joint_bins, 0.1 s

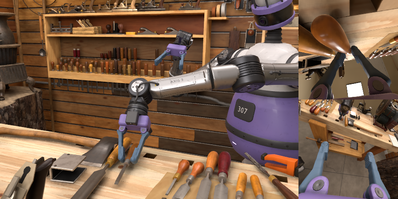R joints 41 45 2 141 -103 94 12, 410 -218 226, 66 55 -51, 68 -72 11, 100. L joints 95 -1 -122 33 77 -77 -86, 745 209 31, 40 54 -74, -81 59 0, 17. Torso joints 166. Camera 971 898 373, -38 -90 -24, -92 39 0

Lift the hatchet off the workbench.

127 128 129 128 128 128 128 255 136 140 124 154 128 131 136 0 128
